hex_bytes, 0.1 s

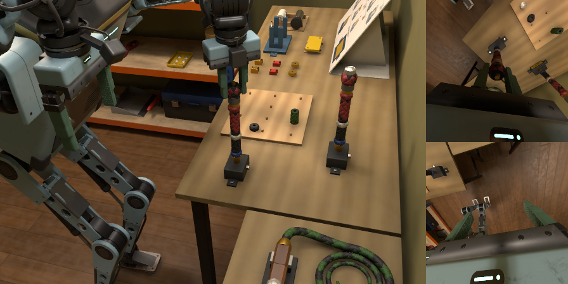R -217 373 545, 0 100 0, -29 0 -96, 110. L 11 496 809, 0 100 0, 95 0 33, 33. Base. Camera 741, -4 62 78, 100 7 0

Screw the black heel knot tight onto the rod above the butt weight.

8008008008008008000007FE7FC803800800800FFF800800800
